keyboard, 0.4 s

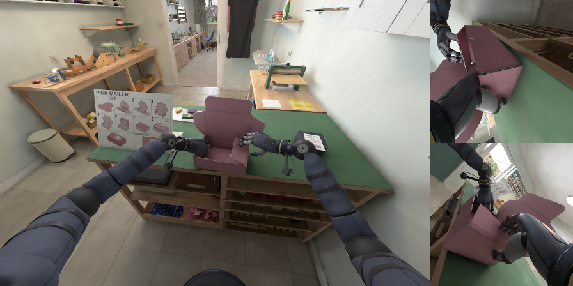R 147 459 466, -42 80 44, -77 -57 30, 53, tips 15 13 124, 21 82 126, 4 81 125, -13 80 122, -27 82 109. L -66 526 533, 12 67 73, -96 -9 25, 4, tips 14 -37 123, 16 -56 124, 4 -56 123, -12 -54 121, -28 -57 109. Base. Head 2 42. Camera 549, 0 67 74, 100 0 0

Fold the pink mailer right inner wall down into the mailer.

R> a8 f12 w2 i1 e3 l14 z2 L> x4
